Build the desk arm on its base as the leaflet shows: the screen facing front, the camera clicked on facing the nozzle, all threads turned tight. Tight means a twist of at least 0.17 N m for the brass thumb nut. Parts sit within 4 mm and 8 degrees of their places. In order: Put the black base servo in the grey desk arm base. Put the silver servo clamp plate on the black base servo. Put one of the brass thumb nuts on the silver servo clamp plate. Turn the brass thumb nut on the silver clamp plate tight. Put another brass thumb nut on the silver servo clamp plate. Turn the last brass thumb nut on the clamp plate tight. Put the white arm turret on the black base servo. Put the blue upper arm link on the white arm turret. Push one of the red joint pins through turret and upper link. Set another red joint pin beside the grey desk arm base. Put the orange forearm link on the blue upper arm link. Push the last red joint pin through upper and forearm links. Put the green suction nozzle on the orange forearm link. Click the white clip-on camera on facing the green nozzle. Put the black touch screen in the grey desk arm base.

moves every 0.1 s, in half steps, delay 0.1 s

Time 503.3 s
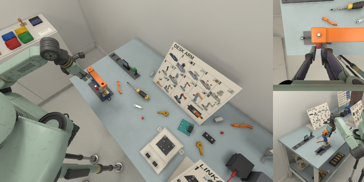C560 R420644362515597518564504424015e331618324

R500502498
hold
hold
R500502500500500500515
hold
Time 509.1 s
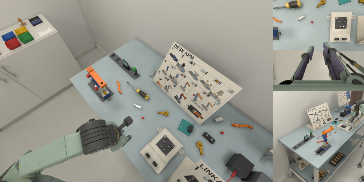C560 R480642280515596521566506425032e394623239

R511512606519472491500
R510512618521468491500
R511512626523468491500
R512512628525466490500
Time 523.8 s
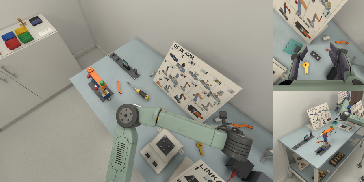C560 R590660292529585544596472490070e488627295

R571546514497472505500e585500474
R556542537508474517500e588488464
R549540550516476526500
R544540556518476530500
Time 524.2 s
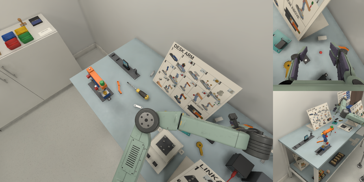C560 R604670295515587548597478510070e506628291

R542538555519478532500
R535532548518480528500
R526524539515484522500
R513514524510492513500
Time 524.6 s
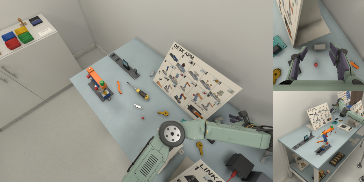C560 R612677305488581558597497524070e527631279

hold
hold
hold
hold
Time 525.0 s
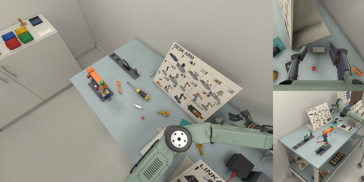C560 R613678307484579560597500525070e533633275

hold
R499512506
R497528508500498500500
R497538510
R497538510
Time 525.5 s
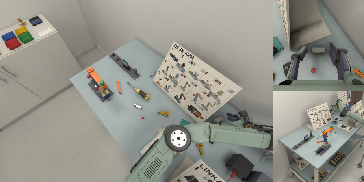C560 R613682308484579559597500526070e533634276

R497534510
R497528508
R499516504
R500506502
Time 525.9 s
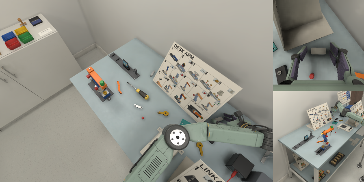C560 R613688310484579560596500526070e532637277

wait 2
R500500498500500500460
R500500500500500500460
R500500500500500500460
R500500500500500500460
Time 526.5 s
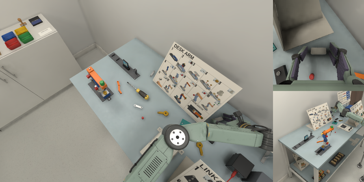C560 R613689310484579560596500526065e532638277

R500500500500500500460
R500500500500500500460
R500500500500500500490
R500500500500500500490
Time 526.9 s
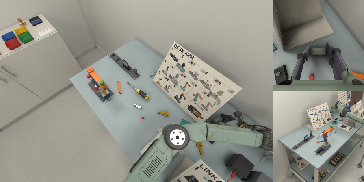C560 R613689310484579560596500526047e532638277

R500496500500500500490
R501476496
R501454490498502500500
R496438468492510501500
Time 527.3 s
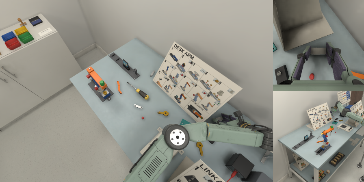C560 R613687310484579560596500526047e532637277

R486432445484520502500
R475434423474534504500
R460440417467546507500
R439440440467558509500
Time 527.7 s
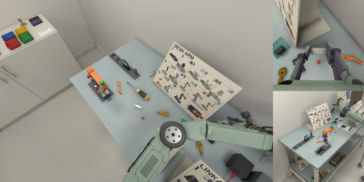C560 R611674300491584553599503512047e527629279

R421436471471568508500
R409436502475572508500
R405438517478572505500e376500550
R403436526482574504500e379512543
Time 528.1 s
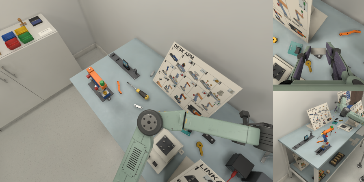C560 R596661292507593536594506467047e506623289

R405438525484574504500
R412436518488576502500
R422436507492576501500
R435438495498576498500e430494502
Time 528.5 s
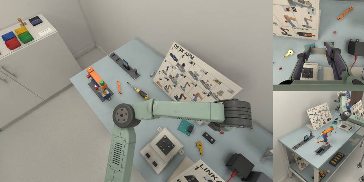C560 R577648296520596519564501424047e483626295

R447438485501578496500e443490498
R458438476505576491500
R465440468507576491500e467498498
R471442466509574491500e475490495
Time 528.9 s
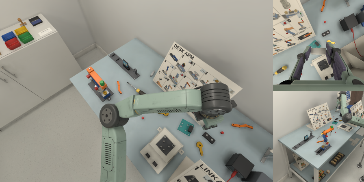C560 R566635293531595506516501401047e471625296

R473440463509574489500e486494498
R473442463509572489500e485492496
R473446467509570489500e487488494
R480456472507556491500e497492496
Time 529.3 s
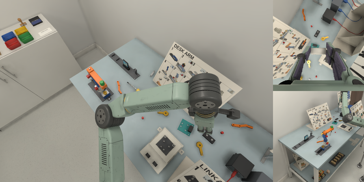C560 R560623285538592494464509407047e467624295

R485466480503542494500
R492484489502522498500
hold
hold
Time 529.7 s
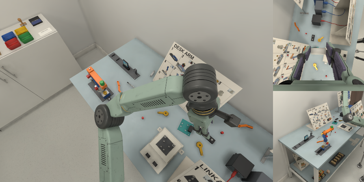C560 R557616281539591485438514423047e467623295

hold
hold
B501502500
B502505500
B502509500
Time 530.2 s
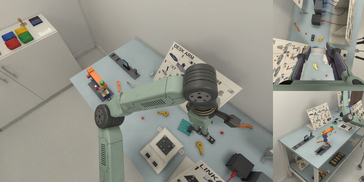C560 R556616281539591486438514423047e467623295

B503512500
B504514500
B505517500
B505520500
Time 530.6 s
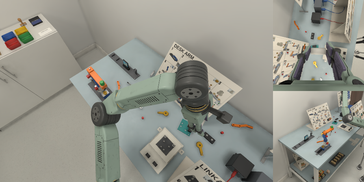C560 R552616284539591486438514423047e463622297

B506522500
B507524500
B508527500
B508530500
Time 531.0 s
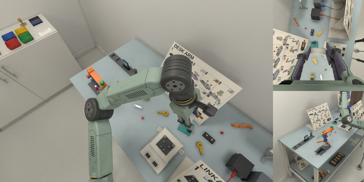C560 R544616289539591486438514423047e455623302

B509532500
B510535500
B510536500
B511538500
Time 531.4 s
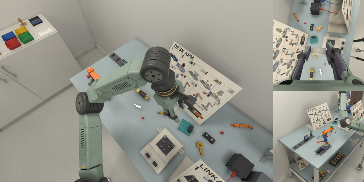C560 R532616297539591486438514423047e444623309

B511540500
B512542500
B512543500
B513544500
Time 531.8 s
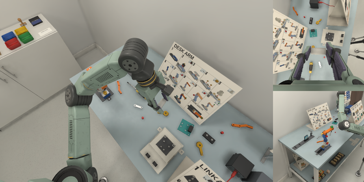C560 R517616306539591486438514423047e430623318

B513546500
B513547500
B513547500
B514548500
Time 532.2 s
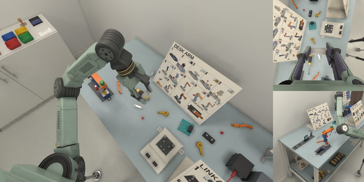C560 R501616316539591486438514423047e414623328

B514548500
B514548500
B514549500
B514549500
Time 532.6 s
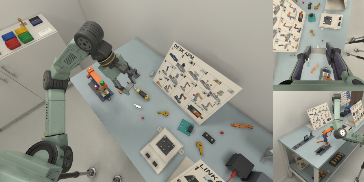C560 R484616327539591486438514423047e396623339

B513548500
B513548500
B513548500
B514547500
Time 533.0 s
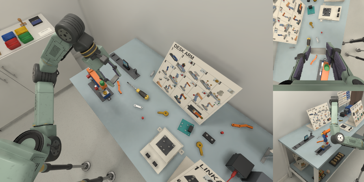C560 R466616338539591486438514423047e379623350

B513546500
B513544500
B512543500
B512541500
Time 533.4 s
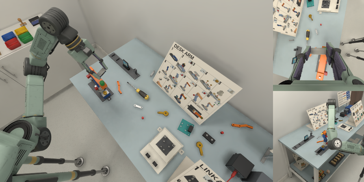C560 R450616349539591486438514423047e362623361

R500500500 B511540500
B511539500
B510536500
B510535500
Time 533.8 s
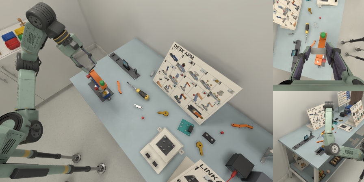C560 R435616358539591486438514423047e347623370

B509533500
B509531499
B508528500
B507525500
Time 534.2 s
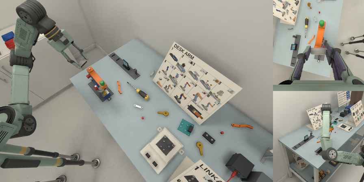C560 R423616365539591486438514423047e335622378

B507523500
B506520500
B505518500
B504515500
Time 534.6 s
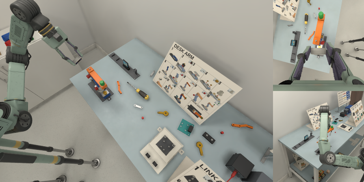C560 R416616370539591486438514423047e327622383

B503512500
B503509500
B502506500
B501503500
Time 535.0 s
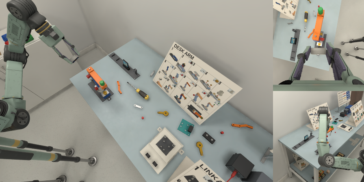C560 R411616373539591486438514423047e322622386

hold
hold
hold
hold
R515506504490508499500e504502501
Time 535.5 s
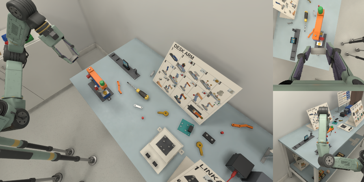C560 R411616373539591486438514423047e322622386

R529512506479516497500e515508504
R546522510471524494500e534528511
R549528507469526494500
R540532500477520495500
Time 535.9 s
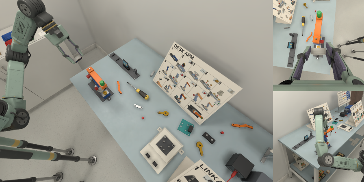C560 R416618374539587471431506428047e325625388

R525532494490510497500
R509520495
hold
R500500500498500500500
